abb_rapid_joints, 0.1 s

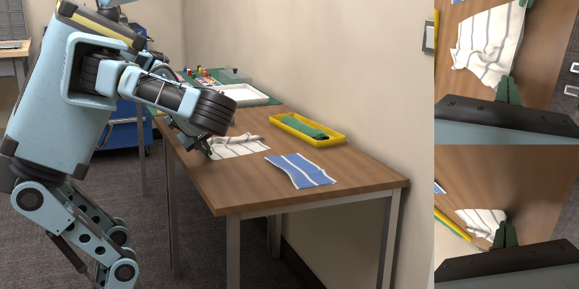R joints 104 48 -109 139 -154 62 12, 393 -105 804, 46 36 -81, -87 0 -50, 2. L joints 96 36 -100 135 -153 75 12, 396 52 803, 48 -31 -82, -86 0 -51, 2. Torso joints 388. Base. Camera -32 -1584 1381, 28 90 -34, 95 -30 -1
T_ROB_R: MoveAbsJ [103.8,47.8,-109.3,138.9,-153.7,62.2,11.9], vmax, fine, tool0;
T_ROB_R: g_MoveTo 1.9;
T_ROB_L: MoveAbsJ [96.0,35.7,-100.3,134.7,-152.9,75.2,12.2], vmax, fine, tool0;
T_ROB_L: g_MoveTo 1.7;
Set_torso [388.1];
Set_base [0.0,0.0,0.0];

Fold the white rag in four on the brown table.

T_ROB_R: MoveAbsJ [103.8,47.8,-109.3,139.0,-153.8,62.2,12.0], vmax, fine, tool0;
T_ROB_R: g_MoveTo 0.3;
T_ROB_L: MoveAbsJ [96.2,35.3,-100.3,134.3,-152.2,75.4,12.0], vmax, fine, tool0;
T_ROB_L: g_MoveTo 16.7;
Set_base [0.0,0.1,0.0];
